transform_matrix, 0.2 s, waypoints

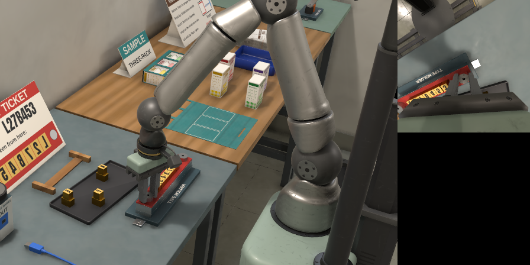R 399 132 63, 0 -1 -100, 38 93 -1, 23. Camera -136 1318 1006, 29 -81 -50, -92 -39 10
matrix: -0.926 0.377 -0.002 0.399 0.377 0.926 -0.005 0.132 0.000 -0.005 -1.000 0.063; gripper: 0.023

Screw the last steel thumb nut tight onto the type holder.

matrix: -0.647 0.762 0.004 0.398 0.762 0.647 -0.001 0.132 -0.003 0.003 -1.000 0.062; gripper: 0.000
